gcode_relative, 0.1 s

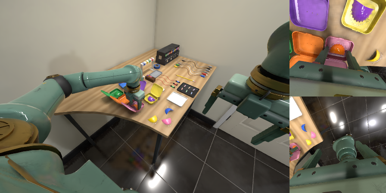R 428 -76 237, 0 0 -100, -28 -96 0, 110. L 493 293 23, 0 -1 -100, -15 -99 1, 56. Camera 188 42 479, 61 37 -70, 52 -86 0

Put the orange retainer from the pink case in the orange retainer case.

T2 G91 G1 X0.1 Y0.2 Z-2.4 A0.0 B0.0 C0.0 S56.0
